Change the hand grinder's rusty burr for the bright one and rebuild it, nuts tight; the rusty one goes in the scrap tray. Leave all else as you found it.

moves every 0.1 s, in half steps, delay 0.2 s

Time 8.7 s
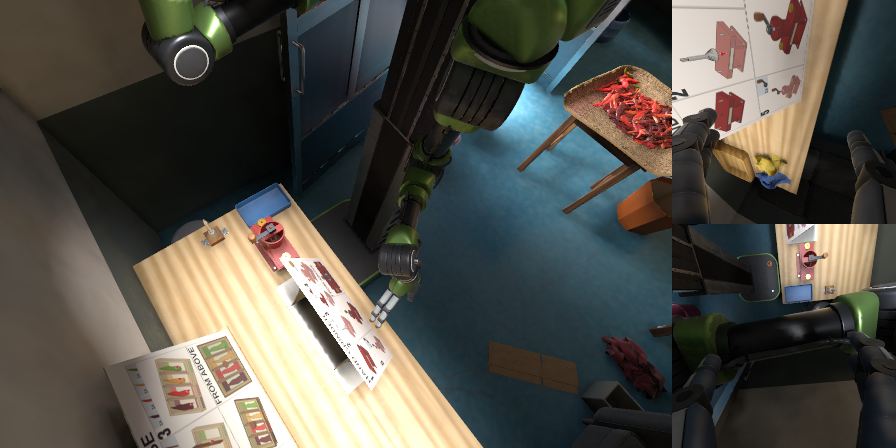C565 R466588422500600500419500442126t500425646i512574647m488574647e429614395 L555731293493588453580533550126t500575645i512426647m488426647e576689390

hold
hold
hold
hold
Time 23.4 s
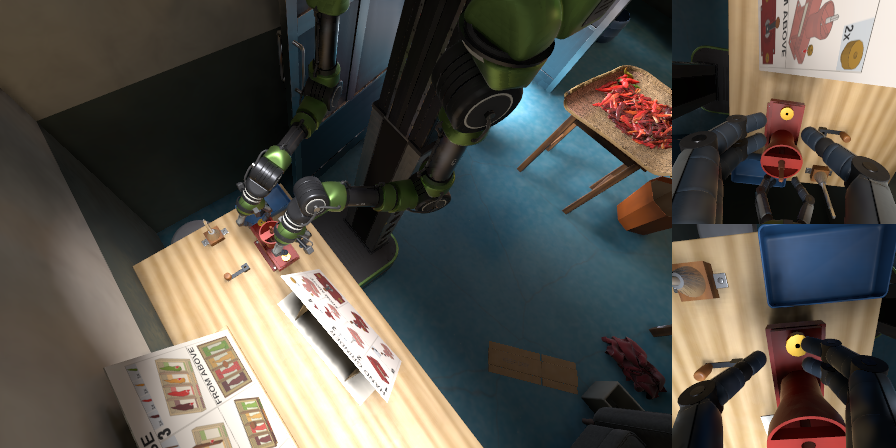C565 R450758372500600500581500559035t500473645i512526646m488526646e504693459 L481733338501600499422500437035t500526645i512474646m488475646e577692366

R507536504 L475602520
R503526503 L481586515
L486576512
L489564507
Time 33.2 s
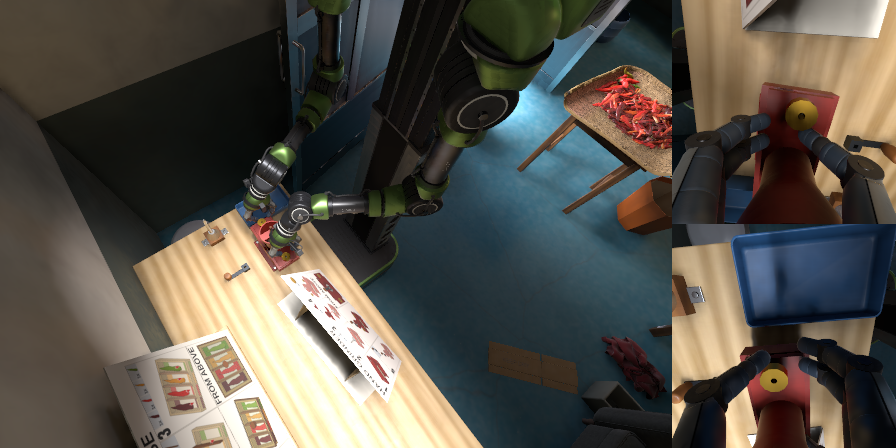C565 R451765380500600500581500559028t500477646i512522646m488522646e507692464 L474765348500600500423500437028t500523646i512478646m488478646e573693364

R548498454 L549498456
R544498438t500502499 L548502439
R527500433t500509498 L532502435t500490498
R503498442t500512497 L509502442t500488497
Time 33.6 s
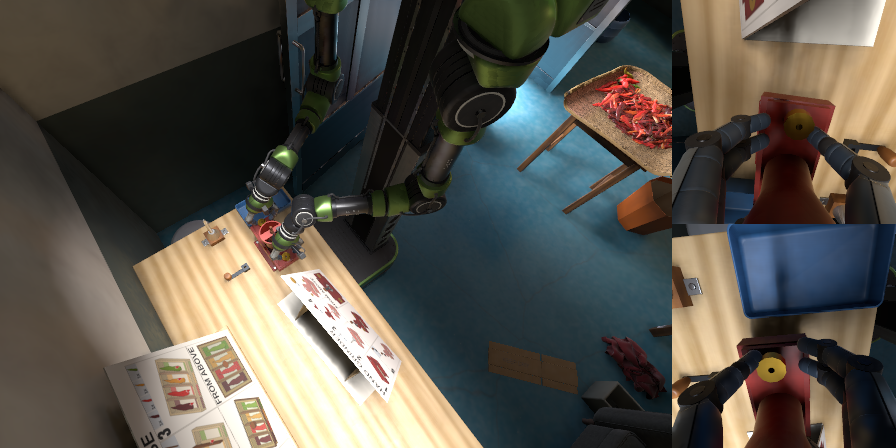C565 R455765375500600499581501559037t500468647i512522646m488522646e505693462 L478765343499600500422499437037t500532647i512478646m488478646e577692366

R473496467 L475498465t500493498
R447500494t500501500 L449498490t500499500
R440500524 L439500521t500502501
R444502548t500498501 L441500543
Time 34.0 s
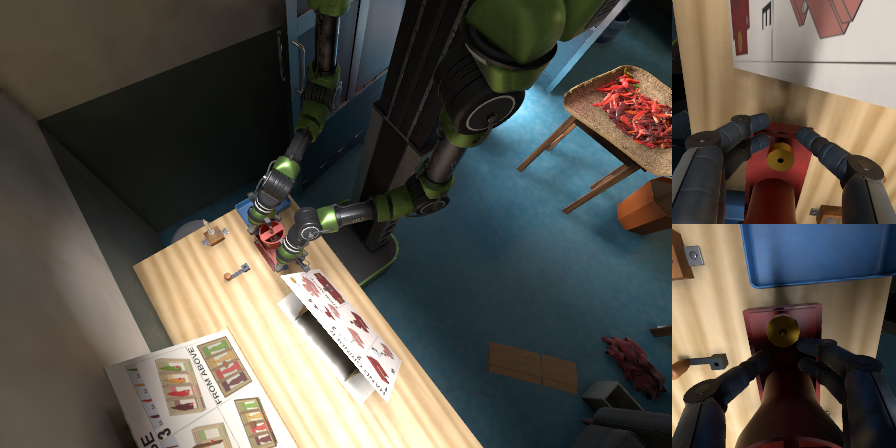C565 R454765367500600500581500559027t500479645i512524647m488522646e502693455 L478765336500600500423500437026t500521645i512478646m488478647e573693366

R458500562i500488498 L455498559m500509499
R478500564i500484498 L474498563m500514498
R502500555i500488498m500489498 L498498556i500508499m500511498
R529500536i500498500m500488498 L526500539i500510499m500503500
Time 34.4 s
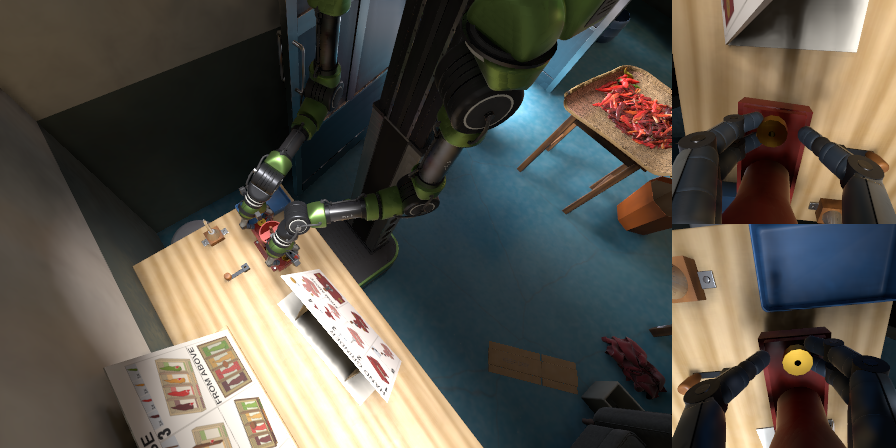C565 R448765375500600500581500559033t500477646i512523647m488531648e504693459 L471765343500600500422500437033t500523646i512470648m488477647e568693364

R550500507i500502500m500495499 L551500511i500505499m500499500
R562498483m500499500 L563498486i500501500
R557498457m500501501 L558498459i500499500m500498500
R543498440 L549500442
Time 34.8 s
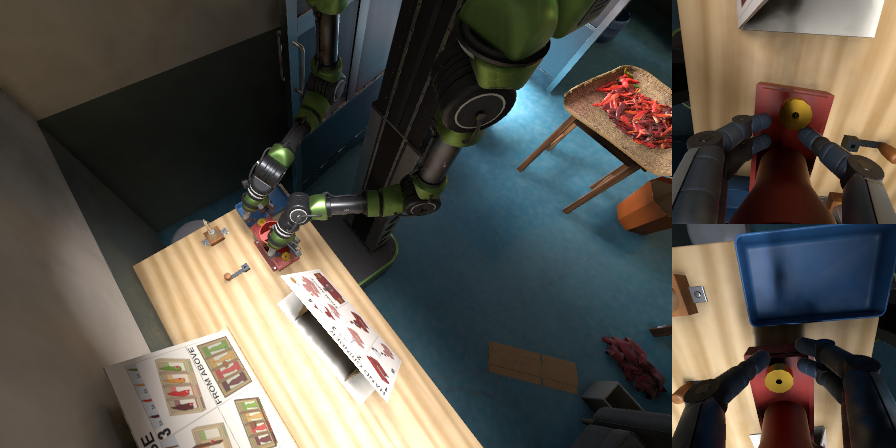C565 R452765379499600500581500559029t500475646i512521646m488520646e506692464 L475765347499600500422499437029t500525646i512479646m488479646e574693365

R524500436t500511498m500501500 L530502436t500490498
R500500446t500513497 L506502445t500487497
R470498468t500506499 L473498465t500493498
R450500493t500501500 L451498489t500499500
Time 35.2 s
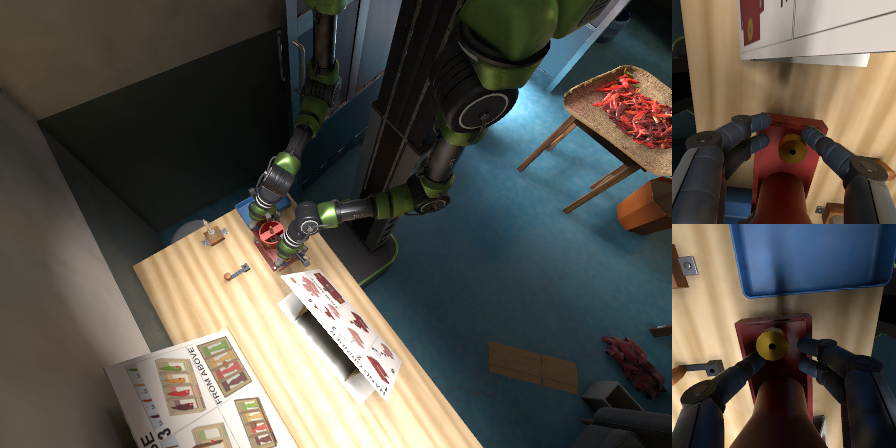C565 R457765369499600500581500559027t500477645i512522646m488521647e503693458 L480765338500600500422500437028t500523646i512478647m488478647e577692367

R441500522t500498500 L440500519t500502501
R444500546t500498500 L443500543
R458500560i500489498 L455498559t500501500m500509499
R479500563i500484498 L477498562m500514498
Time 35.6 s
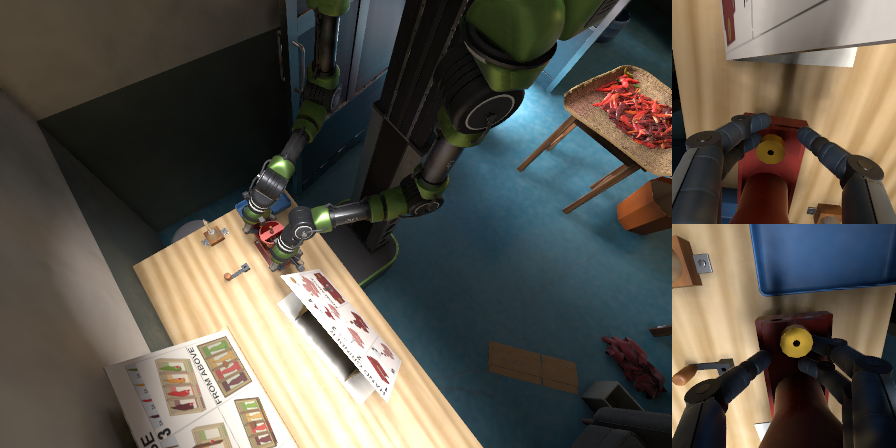C565 R450765370501600500581500559034t500478645i512534648m488523647e502693456 L473765338500600500422500437033t500523646i512478647m488467648e570693365

R503500553m500489498 L500498554i500508499m500509498
R529500536i500498500m500489498 L526500537i500510498m500502499
R550498509i500502500m500495499 L551500511i500504499m500499500
R562498483m500499500 L563498486i500501500
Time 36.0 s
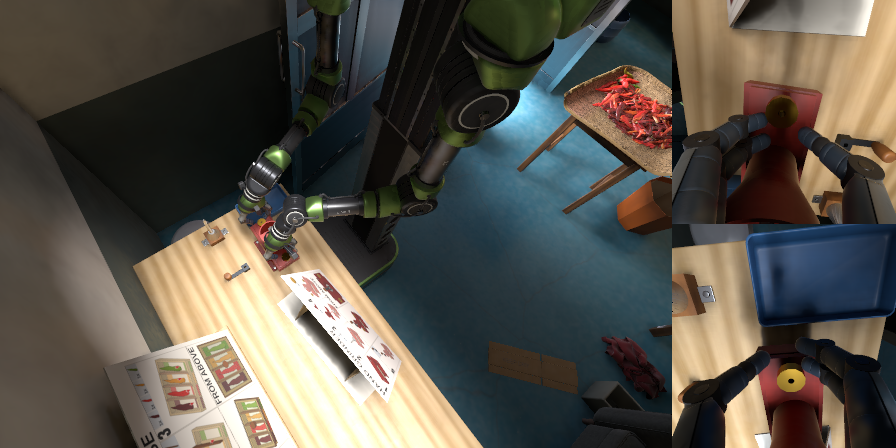C565 R448765379500600500581500559026t500477645i512519646m488522646e506693462 L471765347500600500422500437027t500523645i512478647m488480646e570693364

R557498457m500501500 L558498459i500499500
R543500442t500502500 L549502442
R523502438t500510498 L529506438t500490498m500499500
R497500449t500512498 L504502447t500488498
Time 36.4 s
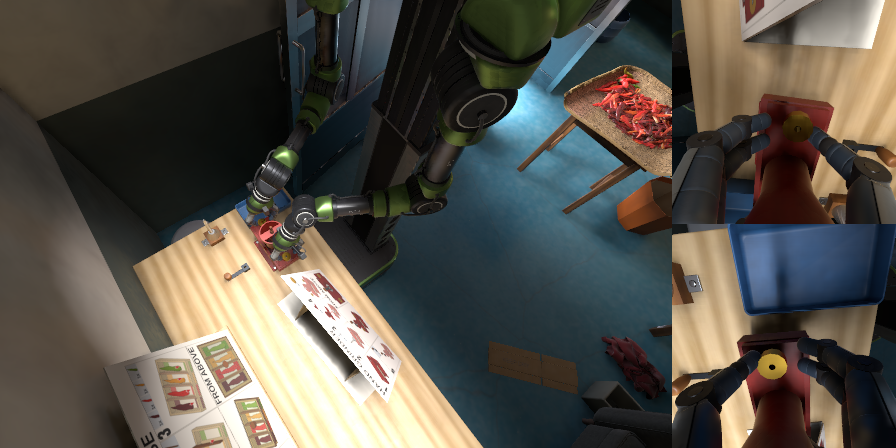C565 R455765374499600499581501559036t500468647i512522646m488521646e505693462 L478764343499600500422499437037t500532647i512479646m488479646e577692366

R470498468t500505499 L471498466
R448500492t500501500 L449498489t500499500
R441500522t500498500 L440500519t500502500
R444500546t500498501i500497500 L443498543
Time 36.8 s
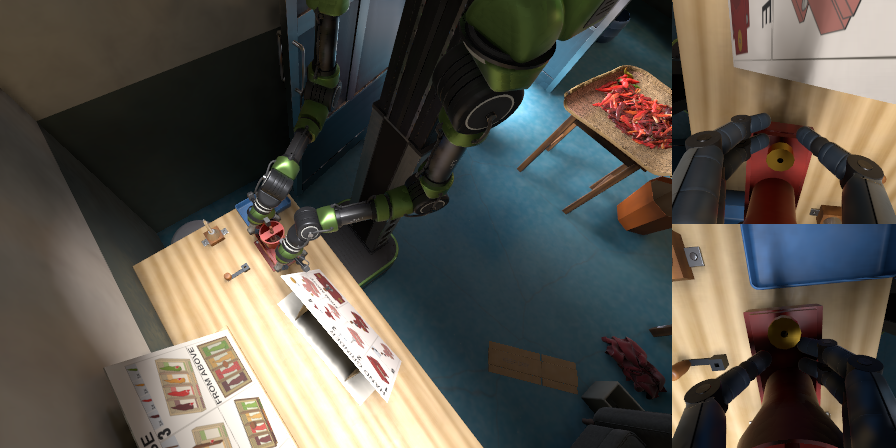C565 R454765367500600500581500559027t500479645i512525647m488522646e502693455 L477765336500600500423500437026t500521645i512478646m488477647e573693366

R458500560i500488499 L455498559m500509499
R479500563i500484498m500498500 L477498562m500514498
R503500553i500489498m500489499 L500498554m500510498
R529500536i500498499m500488498 L528500538i500510498m500502499
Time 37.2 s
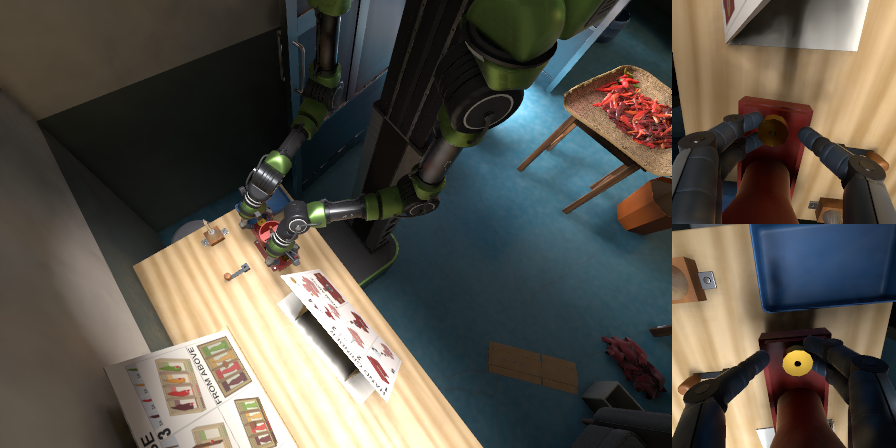C565 R448765375500600500581500559033t500477646i512523647m488530648e504693459 L471765343500600500422500437032t500523645i512471648m488477647e568693364

R550498509i500502500m500495499 L551500511i500504499m500499500
R559498485t500498500i500505501m500501500 L558498487t500502500i500499500m500496501
R533496468m500504500 L533498468
R499498462t500500499 L503500461t500499500i500497501
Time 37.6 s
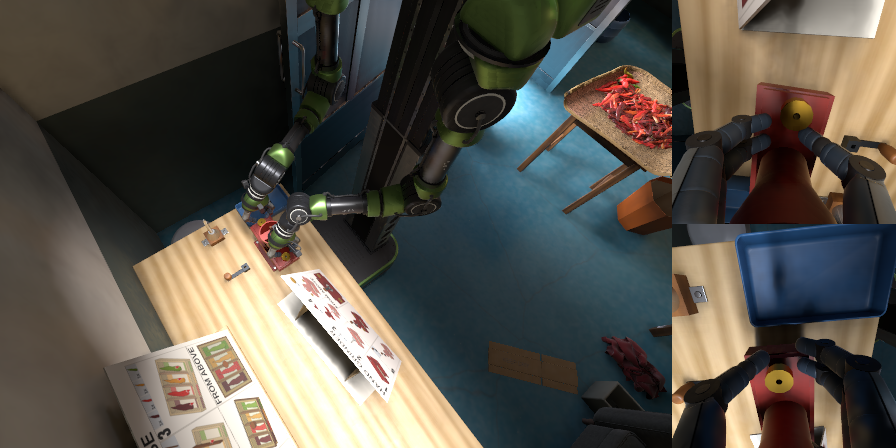C565 R452765378500600500581501559029t500475646i512521646m488521646e506692464 L475765347499600500422499437030t500526646i512479646m488479646e574693365

R486498471t500507498i500501500m500502500 L493500469t500493499
R487496481t500507498 L489496482t500492499i500499500m500499500
Rt500502499
Rt500500501 Lt500499500
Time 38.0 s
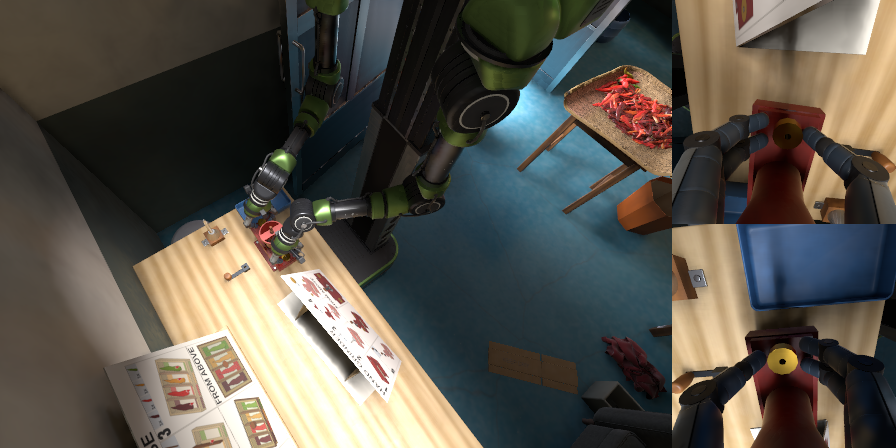C565 R452765373500600500581500559032t500475645i512524647m488524646e504693460 L475764342500600500422500437032t500525645i512476647m488477647e573693365

Rt500499501 Lt500501500
Rt500503500i500495499m500496500 Lt500496500i500504500m500505500
Rt500505500i500495500 Li500505500
Rt500505500i500495500m500495500 Lt500495500i500505500m500505500
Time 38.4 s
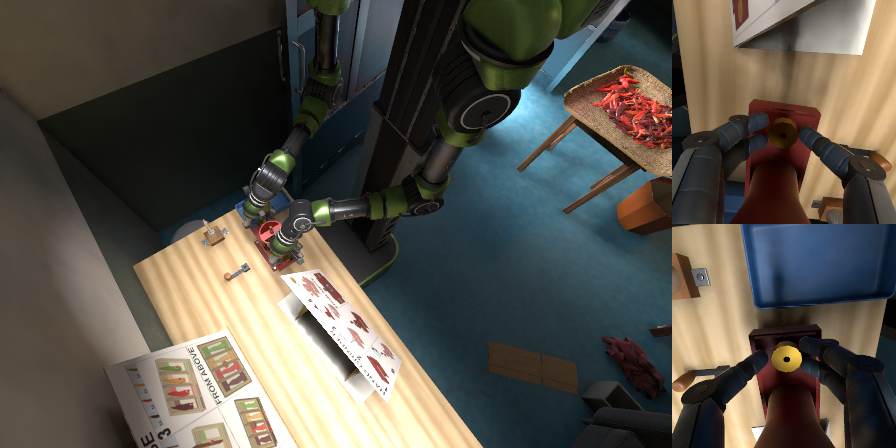C565 R452764373500600500581500559030t500476646i512523647m488523646e504693459 L475764342500600500423500437029t500523645i512477647m488477647e573693365

Rt500505500i500495500m500495500 Lt500501500i500505500m500505500
Rt500503499i500498499m500498499 Lt500497499i500502499m500504499
Rt500508497i500493498m500494498 L502500501t500490496i500506497m500507497
Rt500514494i500489496m500489496 Lt500483493i500509496m500511495
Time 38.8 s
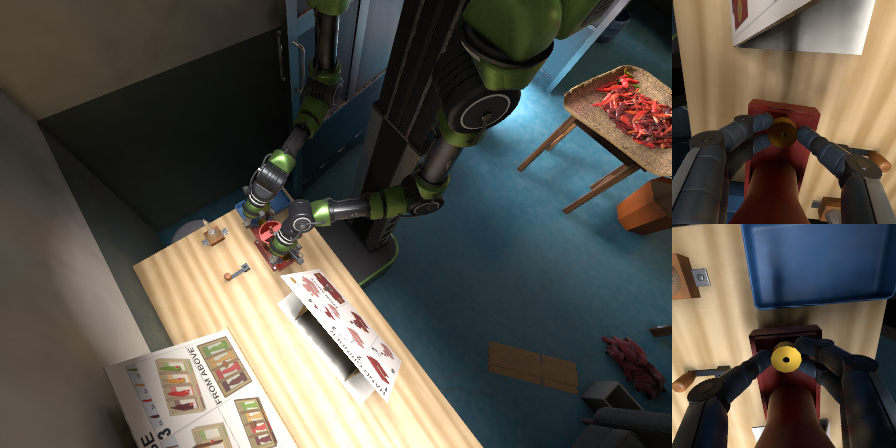C565 R452764373500600500581500559023t500480646i512520647m488520647e504693460 L475764342500600500423500437024t500522646i512481647m488481647e573693365

Rt500514494i500488496m500488496 Li500510497m500511496
Rt500514494i500487495m500487495 Lt500485495i500510497m500512496
Rt500513495i500486495m500487496 Li500511497
Lt500486495
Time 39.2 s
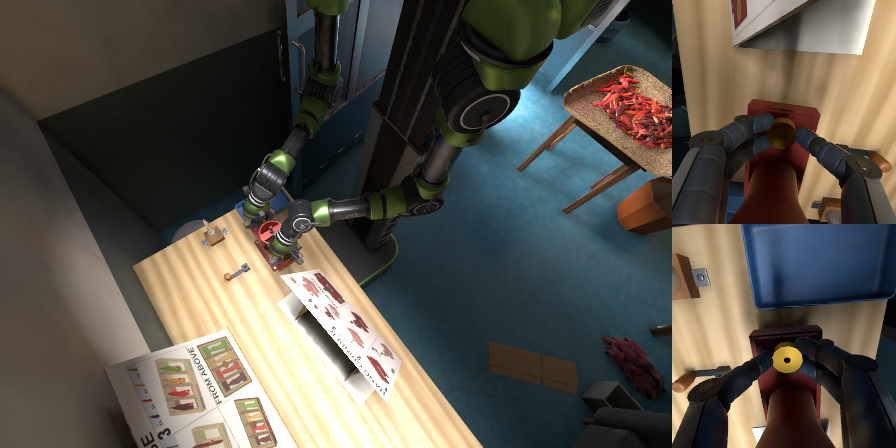C565 R452764373500600500581500559020t500482644i512519647m488520646e504693459 L475764341500600500423500437020t500519644i512481646m488481646e573693365

hold
hold
R502496501 L502496501
R502492501 L502492501
R502488501 L502488501
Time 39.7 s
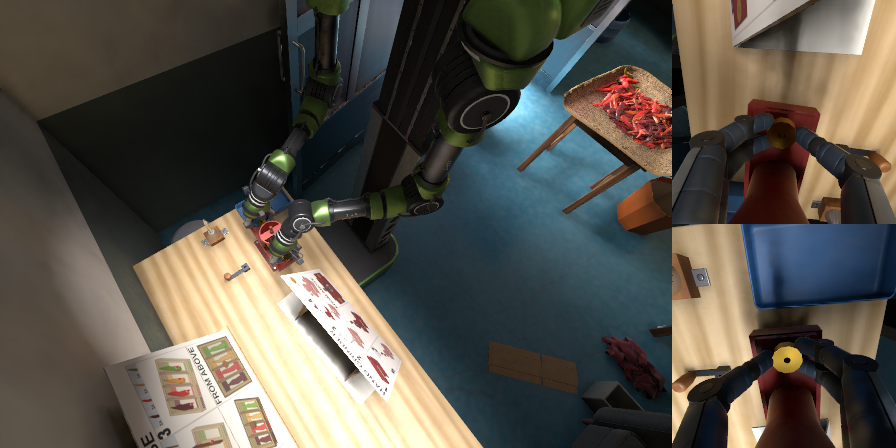C565 R452764373500600500581500559020t500482644i512519646m488520646e504693459 L475764341500600500423500437020t500519644i512482646m488481646e573693365

R502484501 L502486501
R501484502 L502484501
R501484502 L502484501
R500488500 L501486502
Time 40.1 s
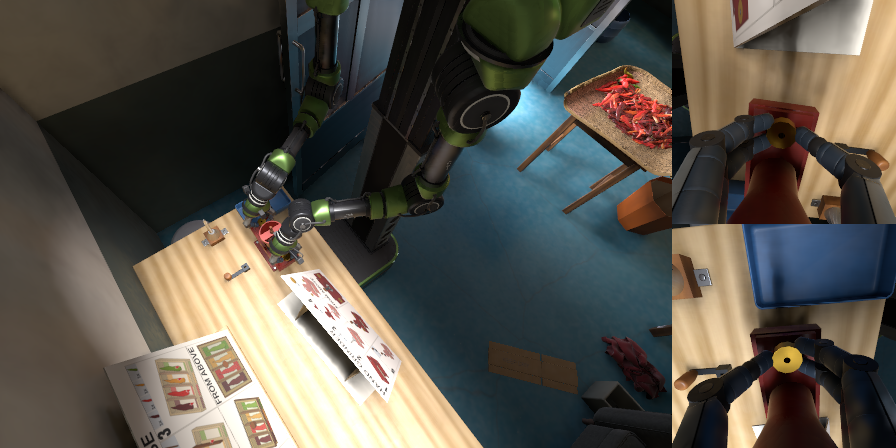C565 R452763373500600500581500559020t500482644i512519646m488520646e504693460 L475763341500600500422500437020t500519644i512481646m488481646e573693365

R500492500
hold
L502498501
hold
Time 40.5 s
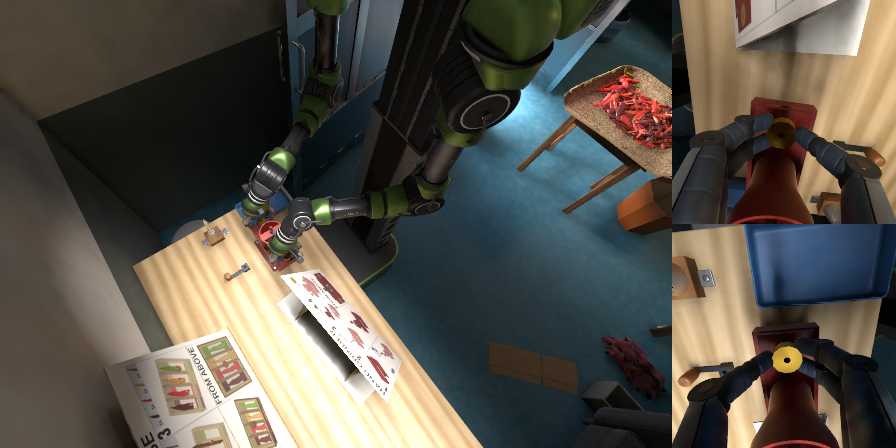C565 R451761373500600500581500559020t500482644i512519646m488520646e504693460 L475761342500600500423500437020t500519644i512481646m488481646e573693365

hold
R492490493 L515490505
R478482483500502500500 L530484511
R455482463 L558484522501500498500
R435490447 L581492529
R413502429 L606506537
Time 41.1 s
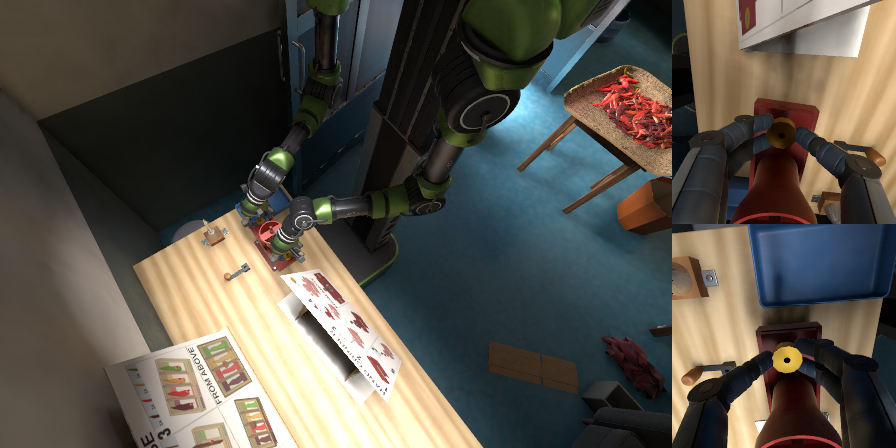C565 R449760371500600500581500559020t500482644i512519646m488520646e503693457 L478760342500600500423500437020t500519644i512481646m488481646e577692366

R404518425 L614524539
R415552434500500500500 L596558534
R439584452 L570588525
R466604475 L539604516
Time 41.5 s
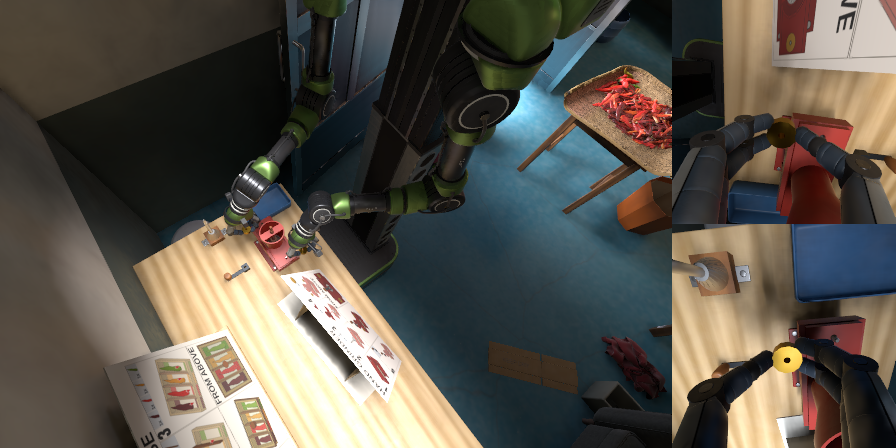C565 R436761361500600500581500559020t500482644i512519646m488520646e493692442 L494761348500600500423500437020t500519644i512481646m488481646e593689366

R486602491 L518600510
R498586499 L507580504t500487496i500512496
R503566503 L503562503
R503548503t500512496m500486495 L503546503
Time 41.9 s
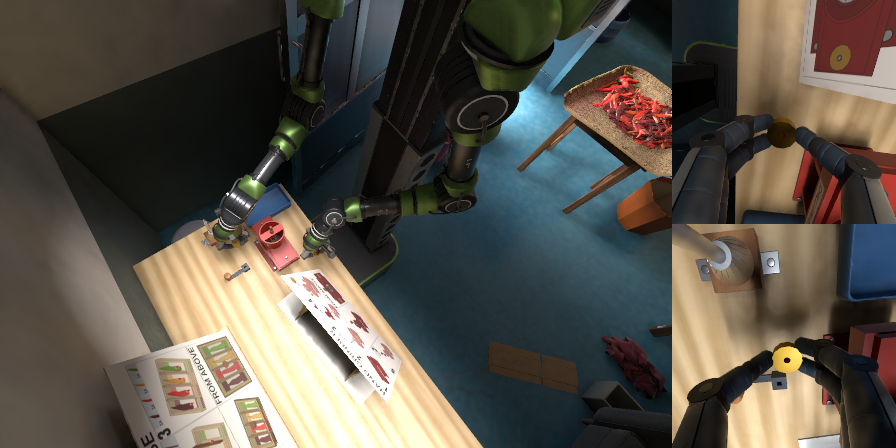C565 R429777356501600500581499558020t500482644i512519646m488520646e487690433 L500777350501600500423501437020t500519644i512481646m488481646e593689366

R503536503t500509497i500490496m500490496 L501534502t500490497i500508497m500510497
Rt500503499i500496499m500497499 L502522501t500496499i500503499m500503499
R502510501t500500499i500501500m500501500 Lt500501500i500499500m500499500
Rt500499499i500503500m500503500 Lt500502500i500498500m500498500
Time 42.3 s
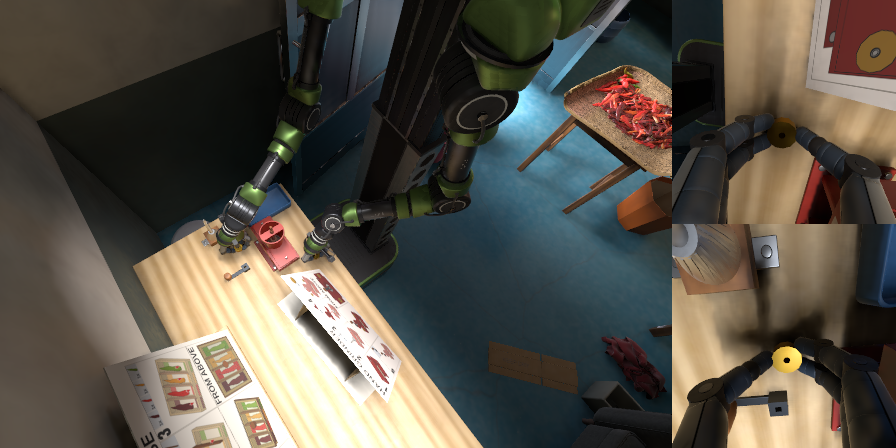C565 R430785356500600500581500559021t500481645i512518646m488519646e486689430 L500785350501600500423501437021t500519645i512482646m488481646e590690365

Rt500498500i500504500m500504500 Lt500503500i500497500m500497500
Rt500496500i500504500m500504500 Lt500504500i500496500m500496500
Rt500492501i500508500m500507500 Lt500508500i500492500m500492500
Rt500492501i500506500
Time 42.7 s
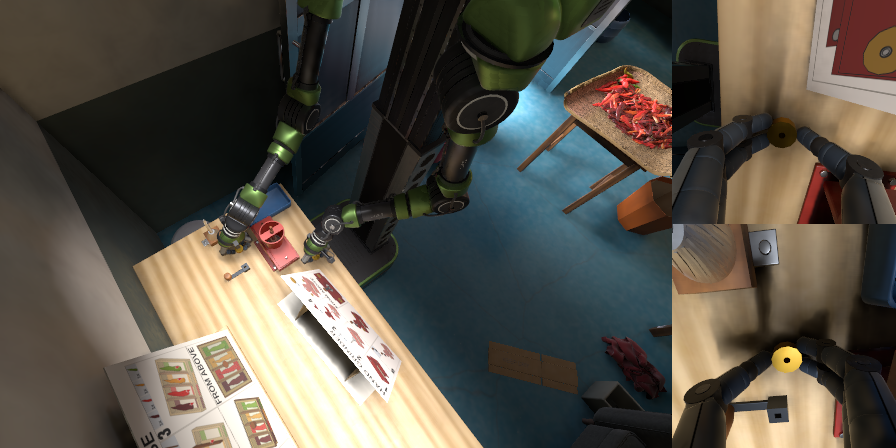C565 R430786356500600500581500559027t500479644i512522646m488523646e485689430 L500786350501600500423501437027t500522645i512479646m488478647e590690365

hold
hold
hold
hold
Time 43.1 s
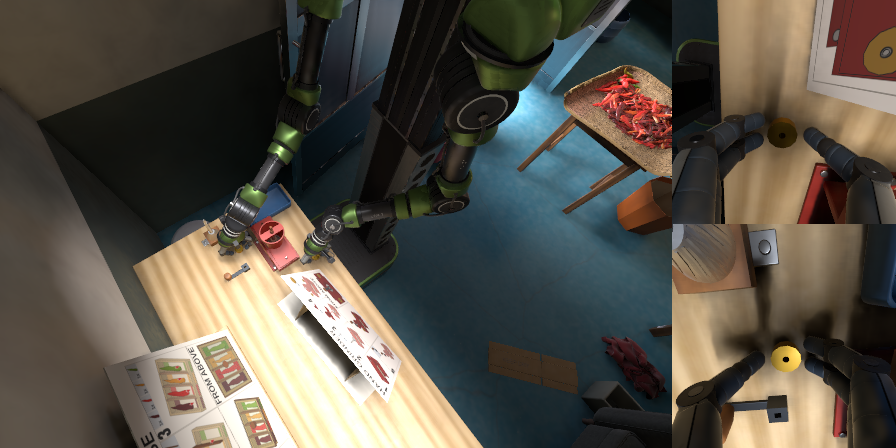C565 R430786356500600500581500559041t500471645i512529647m488529646e485689430 L500786350501600500423501437041t500530645i512471647m488471647e590690365

R501480502 L501480502
R499460502t500504500i500496500m500496500 L499458502t500505500i500495500m500496500
R500436500t500510500i500489500m500489500 L497430503t500513500i500487500m500488500
R501420502t500506499i500496499m500496499 L493410504t500520500i500480500m500480500
R501400502t500502500i500498500m500498500 L488388505t500525500i500475500m500475500
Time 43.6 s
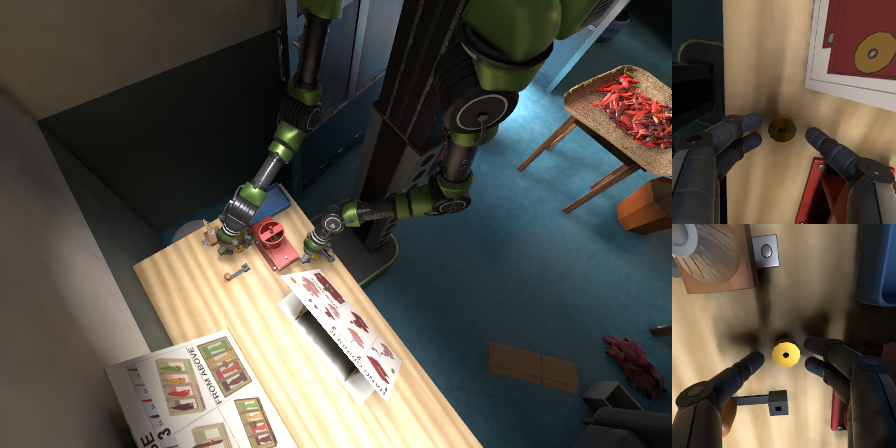C565 R429781356500600500581500559034t500474645i512525647m488525646e487689432 L500781350501600500423501437051t500535645i512467647m488467647e592689366

R502384501t500501500i500499500m500499500 L482370505t500519500i500481500m500481500
R502372501t500510497i500492498m500492498 L479358506
R501366502t500502500i500497500m500498500 L475354507
R501376511i500500501 L468354509500502500500
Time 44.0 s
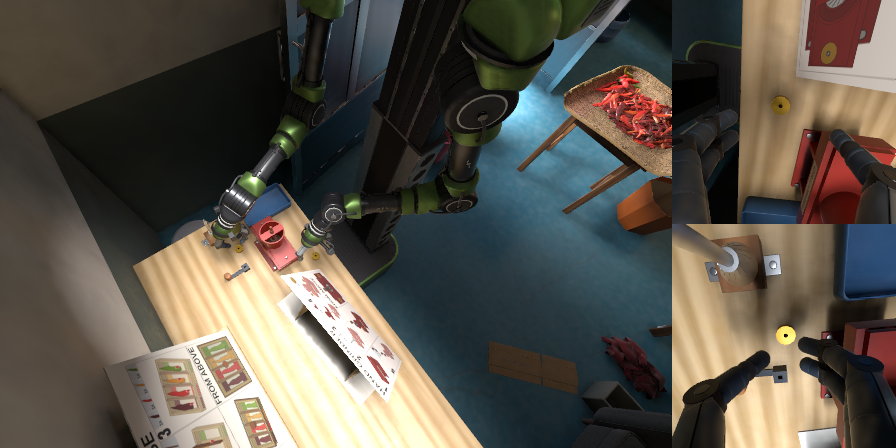C565 R429764356500600500581500558024t500480645i512520646m488521646e490691437 L497761350500600500423500437099t500559646i512443647m488443647e595688365

R498390520501502498500t500506498i500495499m500495499 L455362511
R497416530501514498500t500500501i500499500m500499501 L424388516
R495438536499530496500t500504499i500496499m500497500 L397420523498500499500
R495454544499542496500t500511496i500490497m500492497 L377454527
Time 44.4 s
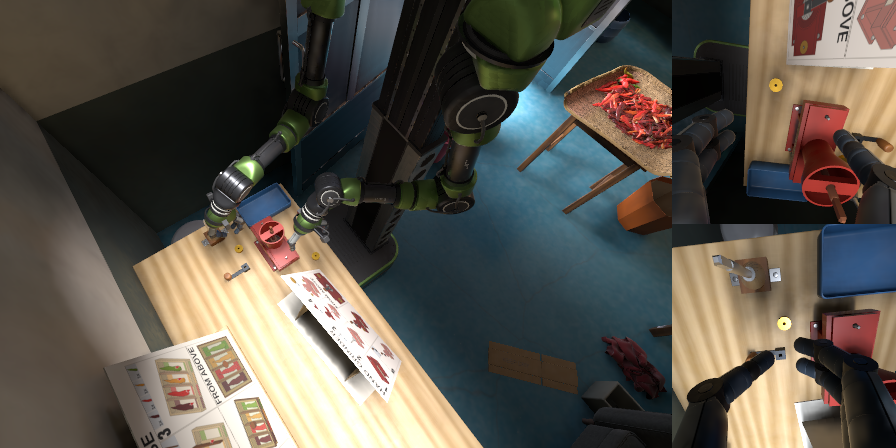C565 R429745358500600499582500557015t500484644i512516646m488517645e492692440 L490739352500600500422500437102t500560645i512441647m488442647e590690364

R492464552500548494500t500497501i500502501m500500501 L374480528
R493470558499548496500 L392504524
R493474563499548496500 L416522520
R495474563499548496500 L448540513
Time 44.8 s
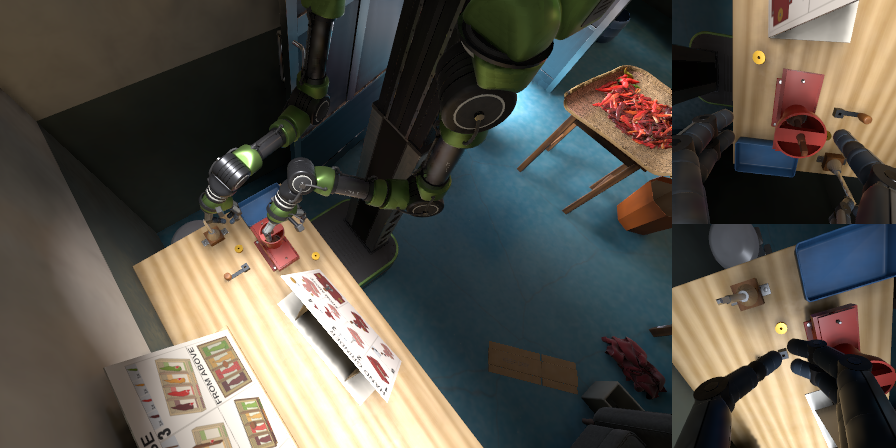C565 R428739366503600498593498536014t500484644i512515646m488516646e493692443 L471734356501600499422500437102t500560645i512441647m488442647e569693364

R495474565499550496500i500501500m500501500 L472554508
R495474563499550496500 L491562503
R493474563499550496500 L498564501
R493476563499548496500 L500556500
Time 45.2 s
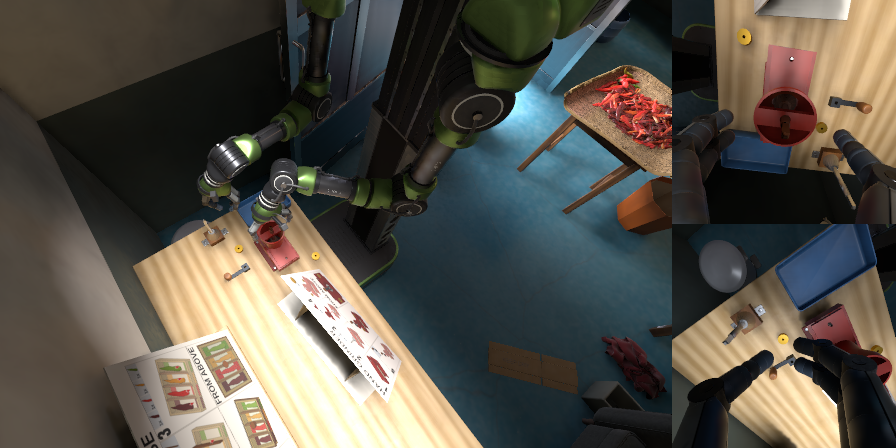C565 R427735376505600496600496509020t500481645i512518646m488517647e495693446 L464742358501600499422500437102t500560645i512441647m488442647e563693364

R493476563499546496500 L502546501
R494480553499540496500 L502530501
R495484543499532496500
R499490525
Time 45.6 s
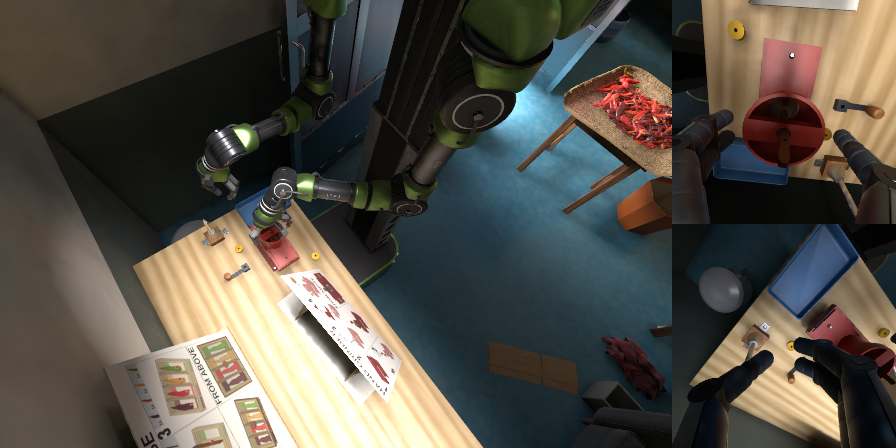C565 R426731386506600493598493483020t500481645i512518646m488518647e497693449 L464750358500600499422500437102t500560645i512441647m488442647e563693364

hold
hold
Lt500496500i500503500m500503500
R502498501 Lt500488500i500511500m500511500
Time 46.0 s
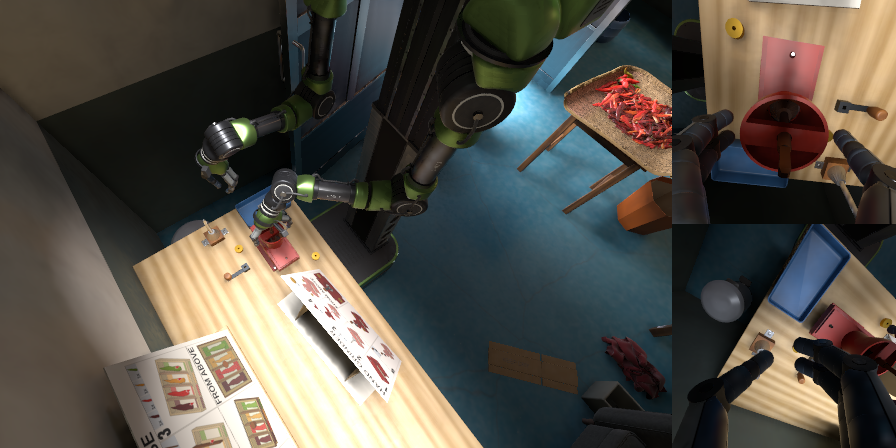C565 R425730389507599493596492475020t500481645i512518646m488518647e497693449 L464751358500600499422500437101t500560645i512441647m488442647e563693364

Lt500488500i500511500
Lt500488500i500511500m500511500
Lt500488500i500511500m500511500
Lt500501500i500511500m500511500
Lt500496500i500503500m500502500
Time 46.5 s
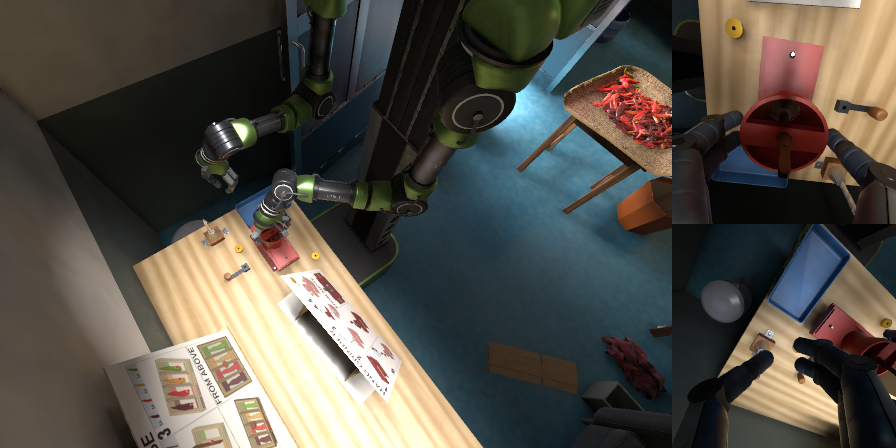C565 R425730389507600493596492475020t500481645i512518646m488518647e497693449 L464751358500600499422500437077t500548646i512453647m488454647e563693364

Lt500485499i500509499m500509499
Lt500473496i500514498m500514498
Lt500472496i500517498m500517498
Lt500472495i500520497m500520497
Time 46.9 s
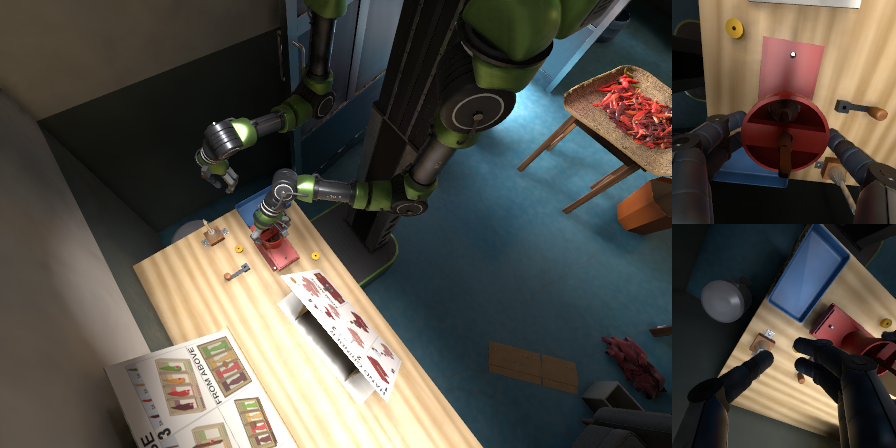C565 R425730389507600493596492475020t500481645i512518646m488518647e497693449 L464751358500600499422500437075t500547645i512455647m488455647e563693364

Lt500474496i500521498m500521498
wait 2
L501484502
L502472501
L502456501
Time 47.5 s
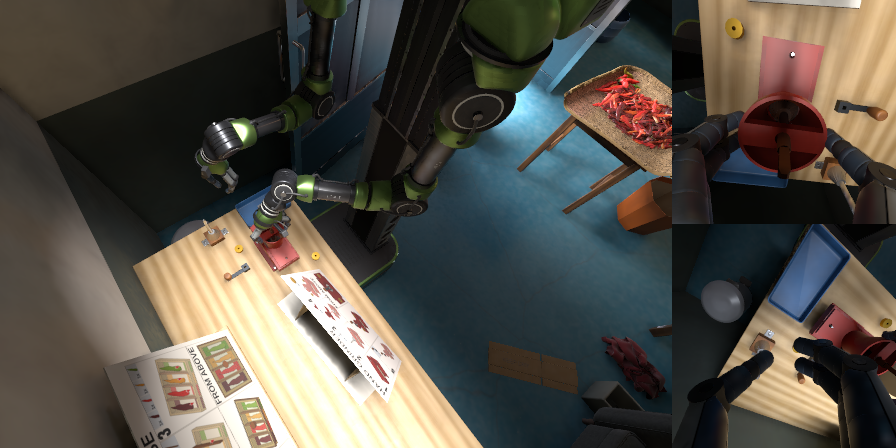C565 R425730389507600493596492475020t500481645i512518646m488518647e497693449 L464751358500600499422500437073t500545645i512455647m488455647e563693364

L504448501
L504432501
L502416501
L501400502
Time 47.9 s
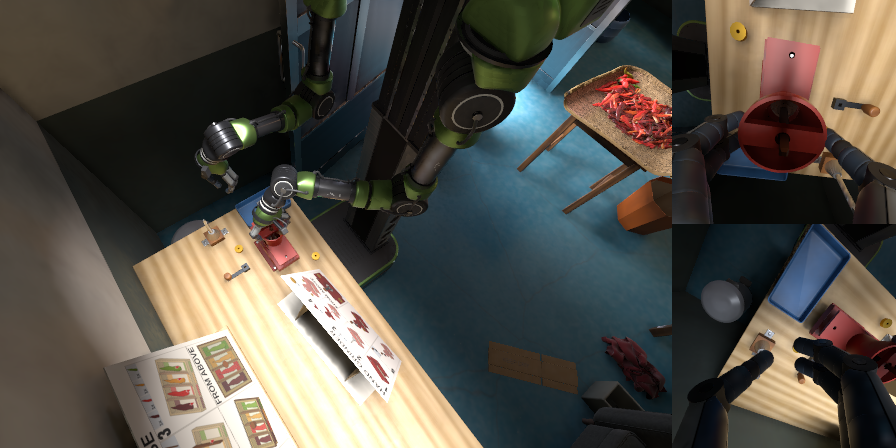C565 R425730389507600493596492475020t500481645i512518646m488518647e497693449 L464743358500600499422500437073t500545645i512455647m488455647e564693364

L500390500
L501386502
L507388498
L528408483
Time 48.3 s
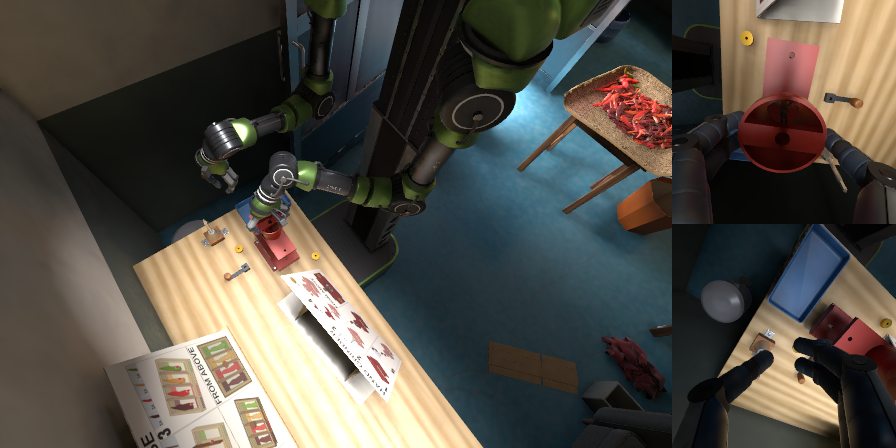C565 R425730389507600493596492475020t500481645i512518646m488518647e497693449 L464727358500600499422499437073t500545645i512455647m488455647e561693364

L552432466
L581462447500500500500
R504498501 L597480436
L607492430
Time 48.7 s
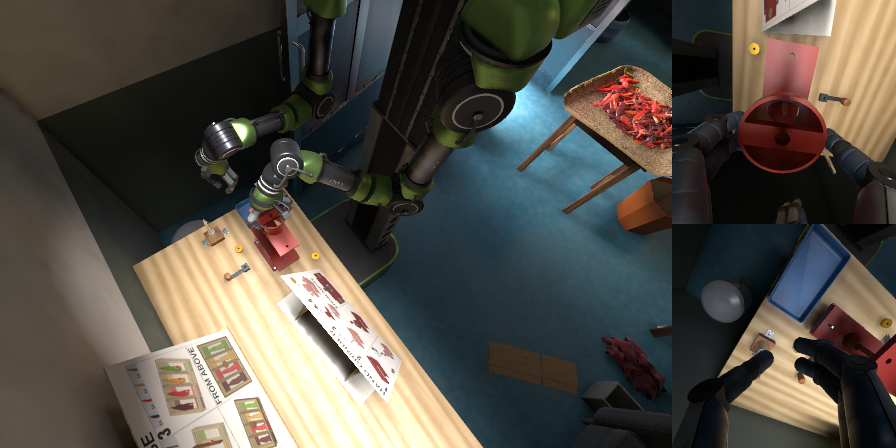C565 R425730389507599493596491475020t500481645i512518646m488518647e497693449 L470715353500600500422500437073t500545645i512455647m488455647e563693364

R506498500 L608496428
R515498492 L605498432
R526500483 L600500434
R543500469 L587498443
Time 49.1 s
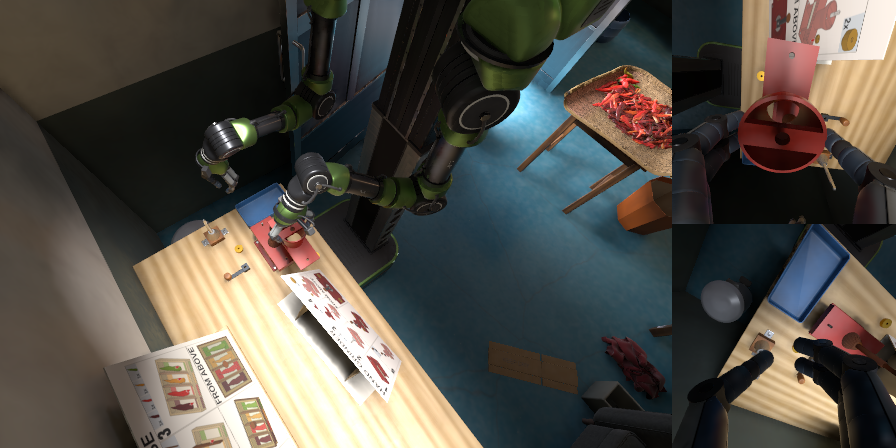C565 R426730388507600493596492475020t500481645i512518646m488518647e497693449 L486714342500600500422500437073t500545645i512455647m488455647e579692366

R558500459 L573498453
R577500446500502500500 L554498466
R591500436 L539498476
R600500426 L522498488
